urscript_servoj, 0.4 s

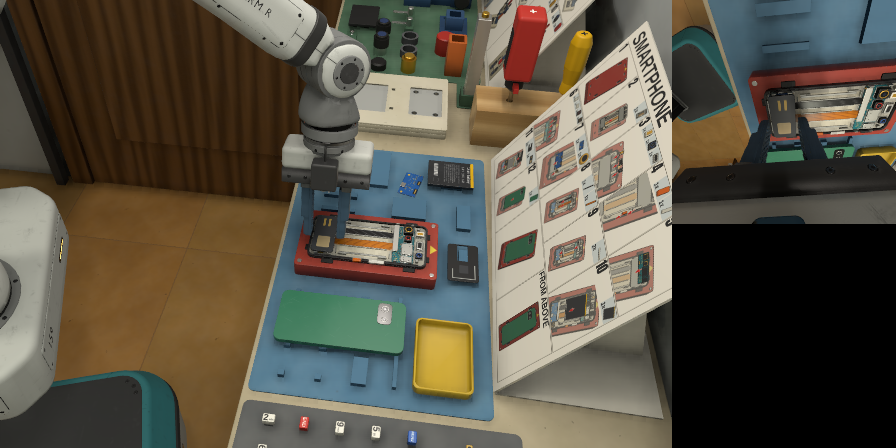R joints -7 27 107 -17 53 -54, 545 5 50, -8 -24 -97, 95 -32 0, 33. Torso joints 355. Base. Camera 428 -581 681, 15 67 -72, 98 -20 2
servoj([-0.1137, 0.4799, 1.8753, -0.2898, 0.9183, -0.9385])
rq_move(178)
set_torso([0.355])
set_base([0.000, 0.000, 0.0000])

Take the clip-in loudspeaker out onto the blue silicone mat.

servoj([-0.1151, 0.4939, 1.8749, -0.2933, 0.9119, -0.9256])
